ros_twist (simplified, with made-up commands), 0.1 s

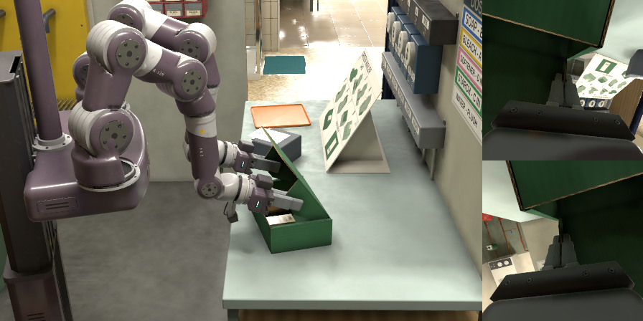R 487 -98 126, 93 -5 -36, 8 100 5, 6. L 486 108 126, 93 4 -37, -6 100 -4, 6. Base. Camera 103 -1389 909, 17 88 -44, 98 -21 -3

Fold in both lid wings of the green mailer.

right_twist: {linear: {x: -0.028, y: 0.002, z: -0.069}, angular: {x: -0.01, y: -0.71, z: 0.04}}
right_gripper: {position: 0.000}
left_twist: {linear: {x: -0.027, y: -0.002, z: -0.063}, angular: {x: 0.00, y: -0.69, z: -0.02}}
left_gripper: {position: 0.000}
cmd_vel: {linear: {x: 0.000, y: 0.000}, angular: {z: 0.00}}
